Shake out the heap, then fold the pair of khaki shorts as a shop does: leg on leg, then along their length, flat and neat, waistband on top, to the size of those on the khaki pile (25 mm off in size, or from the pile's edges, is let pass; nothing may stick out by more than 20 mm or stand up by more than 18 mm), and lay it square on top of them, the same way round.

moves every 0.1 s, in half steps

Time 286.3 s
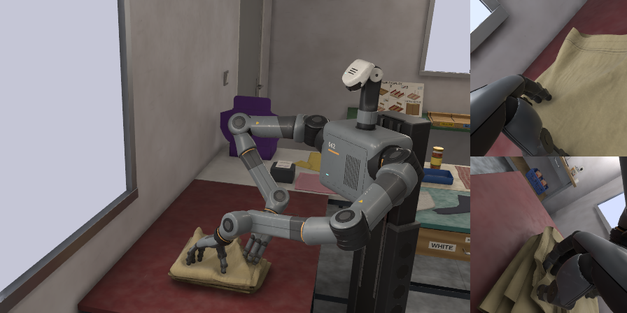C518 R524709609465594501473490404026t516526623i525568625m506568624r486562621e510616698 L485708596498600501582503443094t517508622i528403626m506393625r482392621e580641533

L500510500
L501508501
L501508504
L501508504
L501508507t501499501
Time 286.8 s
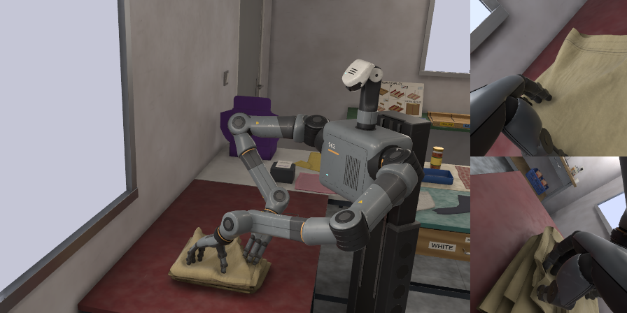C518 R524709609465594501473490404026t516526623i525568625m506568624r486562621e510616698 L485708596498600501583502444093t516509621i528404626m506393625r482392621e580642533

L503508509
L503508509t502499501
R499506504 L503510509i500501500
L503508509t503499500m500499499
L504508507
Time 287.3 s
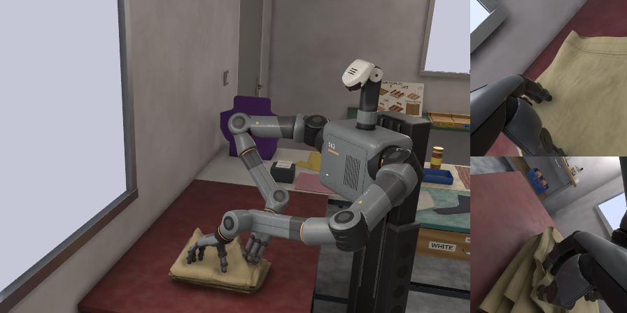C518 R524709609465594501473490404026t516526623i525568625m506568624r486562621e510616698 L485708597497600501583503444094t516510622i528405626m506393625r482392621e579642533

R497508503 L503508509
L503508509m500499500
L503508509
L503508509i500501501
L503508509
